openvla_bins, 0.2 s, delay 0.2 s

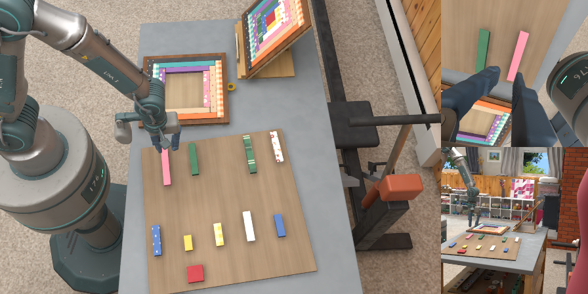R -175 -2 1230, -1 48 88, -99 11 -7, 28. Base. Camera 1163, -4 -48 -88

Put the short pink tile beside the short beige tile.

127 133 131 128 128 128 81 128 128 128
